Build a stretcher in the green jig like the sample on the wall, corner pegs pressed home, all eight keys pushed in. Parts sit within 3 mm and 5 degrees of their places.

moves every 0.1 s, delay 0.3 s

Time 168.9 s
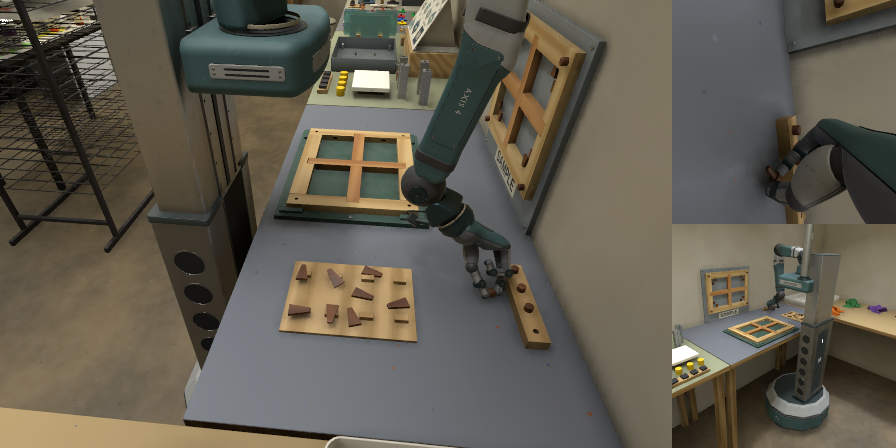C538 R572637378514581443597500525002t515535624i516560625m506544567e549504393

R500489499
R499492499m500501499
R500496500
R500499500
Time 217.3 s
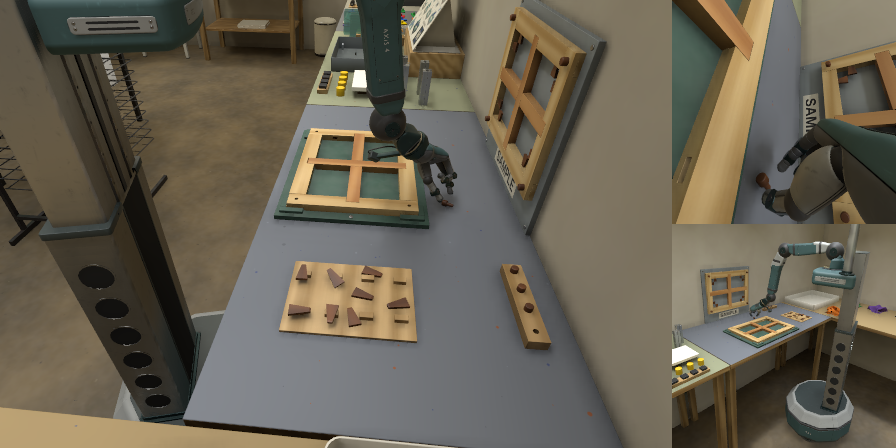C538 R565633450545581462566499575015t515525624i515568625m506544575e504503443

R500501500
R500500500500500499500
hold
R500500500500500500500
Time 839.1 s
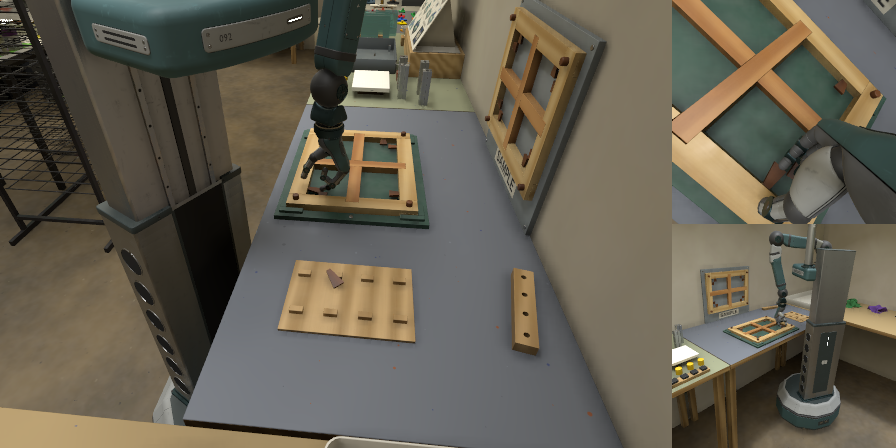C538 R489631458440580506579560492027t515517625i515573625m506544574e507484465

R502497499
R503499499
R503501500
R502503500
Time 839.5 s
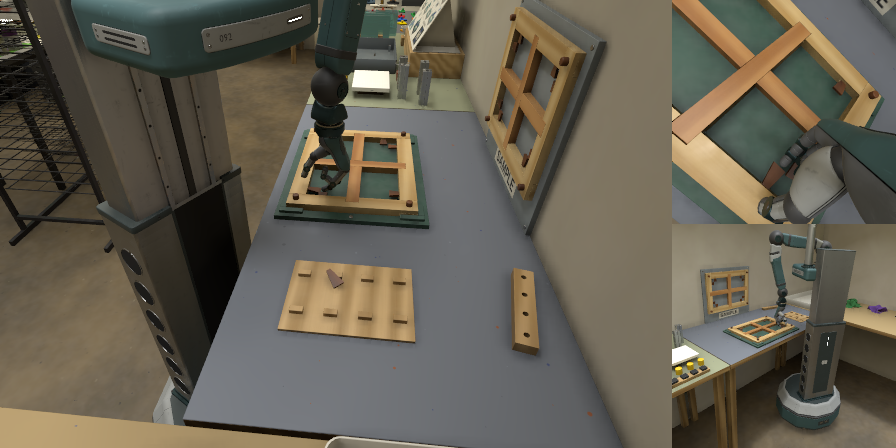C538 R489630458440580506579560492028t515517625i515577625m506544574e508483465

R500503500
R498502500
R497501500
R497501500
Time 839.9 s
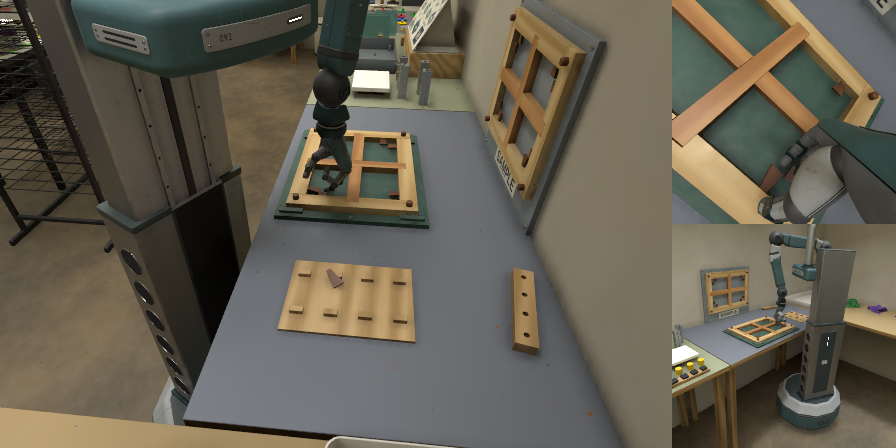C538 R490630458440580505579560492029t515517625i515577625m506544574e508484464

R497501500
hold
hold
hold
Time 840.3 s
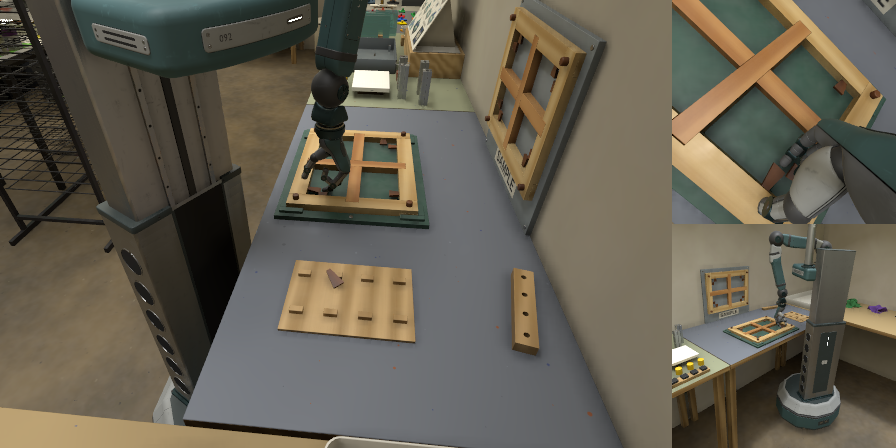C538 R489631458440580506579560492028t515517625i515576625m506544574e508485465

R498500500
R497500500
R496500500i499501501
R496499500
R496499499
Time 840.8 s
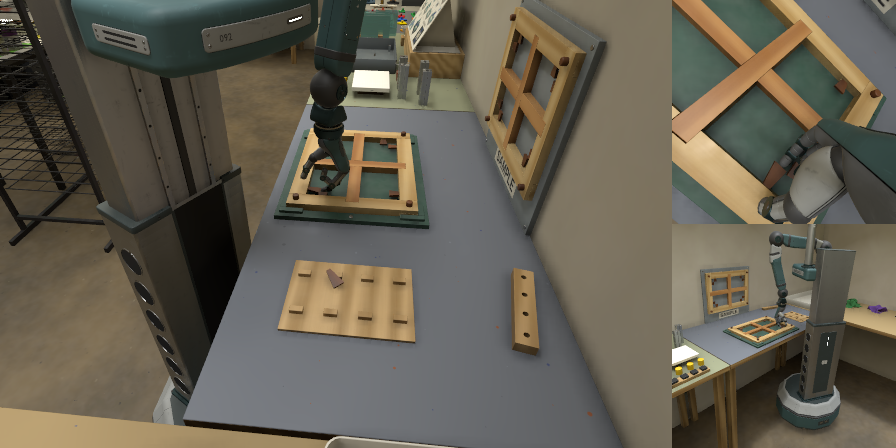C538 R488631458440580506579560492028t515517625i515577625m506544574e507485465

R495499499
R495499499i500498500
R495499499
R494499499i501495500
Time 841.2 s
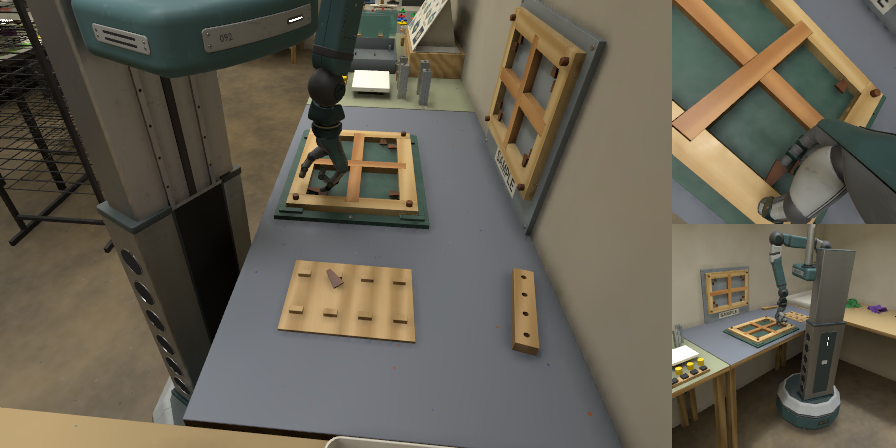C538 R487630458440580506580560492030t515517625i514580626m506544574e506484466

R494499499i501493499
R494499499i501491499
R494500500i501490499
Ri501489499
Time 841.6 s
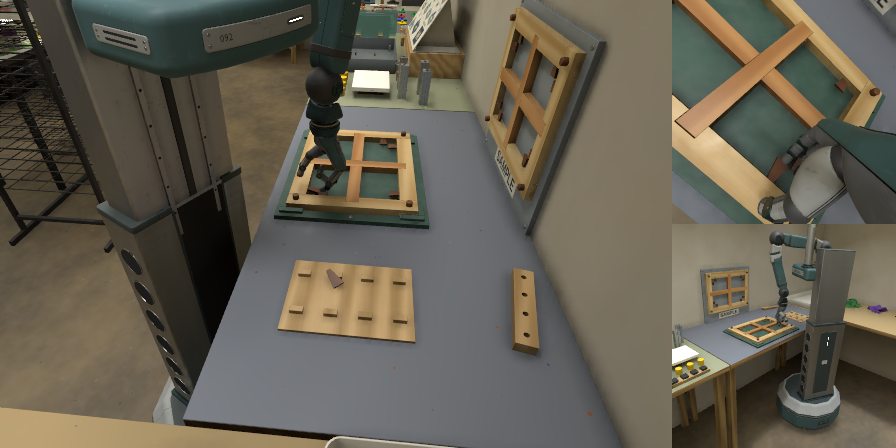C538 R486629458440580506580560492031t515517625i514582626m506544574e505483467

R495501499i502487499
Ri502486499
Ri503484499
Ri503483499
Ri503481499
Ri503480498
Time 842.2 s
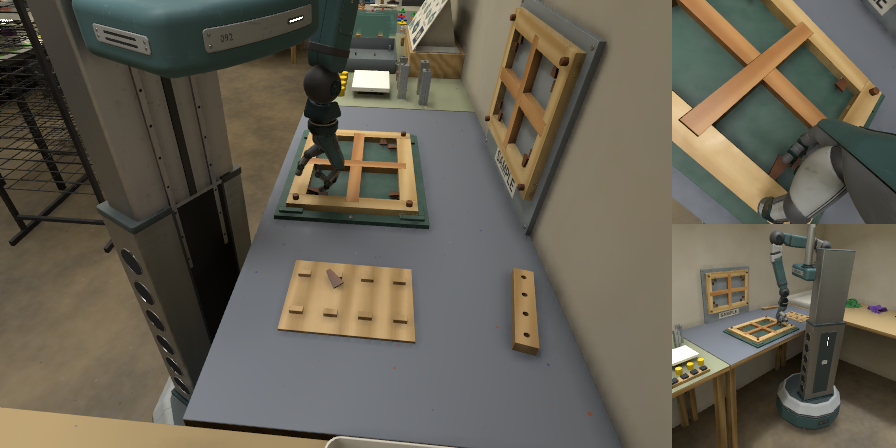C538 R486629458440580506580560492032t515517625i514583626m506544574e505483467

Ri503479498
Ri503478497
Ri503477497
Ri503476497
Ri503475496
Ri503474496
R495500499i503473496
R496499499i504472495
R498499499i504472495
R500500499
